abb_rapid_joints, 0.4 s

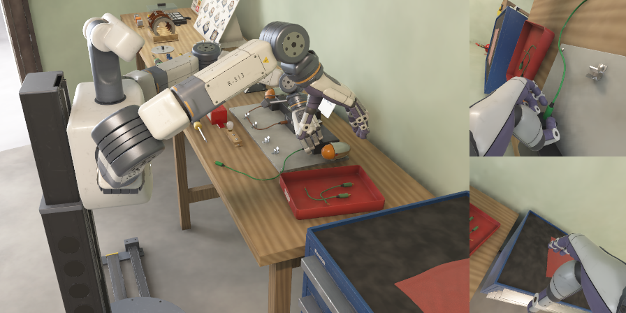R joints -7 129 33 86 119 -76 17, 503 -396 357, 0 0 -100, 100 0 0, 96, tips 15 -12 123, 21 106 124, 4 106 125, -13 107 122, -28 104 102. L joints 96 38 -100 80 121 -53 -76, 637 117 13, 36 -2 -93, 18 98 5, 13, tips 18 -28 107, 17 -66 108, 6 -44 70, -9 -40 62, -22 -39 57. Torso joints 596. Base. Camera 167 -1274 839, 14 85 -50, 99 -17 -2
T_ROB_R: MoveAbsJ [-7.1,128.6,32.8,85.6,118.9,-75.8,16.6], vmax, fine, tool0;
T_ROB_R: g_MoveTo 96.0;
T_ROB_R: Set_thumb [14.9,-12.0,123.1];
T_ROB_R: Set_index [21.1,105.6,124.2];
T_ROB_R: Set_middle [3.9,106.3,125.3];
T_ROB_R: Set_ring [-12.6,106.7,121.6];
T_ROB_R: Set_little [-28.1,104.4,102.2];
T_ROB_L: MoveAbsJ [96.0,37.9,-99.9,80.4,120.6,-52.6,-75.8], vmax, fine, tool0;
T_ROB_L: g_MoveTo 12.7;
T_ROB_L: Set_thumb [18.4,-27.5,107.0];
T_ROB_L: Set_index [17.3,-66.2,107.7];
T_ROB_L: Set_middle [6.3,-44.2,70.1];
T_ROB_L: Set_ring [-9.4,-40.4,61.7];
T_ROB_L: Set_little [-21.5,-39.2,56.6];
Set_torso [595.6];
Set_base [0.0,0.0,0.0];

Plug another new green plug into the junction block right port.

T_ROB_L: MoveAbsJ [97.9,38.4,-99.7,81.7,119.9,-53.1,-72.6], vmax, fine, tool0;
T_ROB_L: g_MoveTo 12.1;
T_ROB_L: Set_thumb [17.9,-27.5,107.0];
T_ROB_L: Set_index [17.2,-66.6,107.3];
T_ROB_L: Set_middle [6.1,-43.9,74.5];
T_ROB_L: Set_ring [-10.4,-40.3,64.7];
T_ROB_L: Set_little [-21.4,-39.5,59.5];
Set_base [0.1,-0.1,0.0];
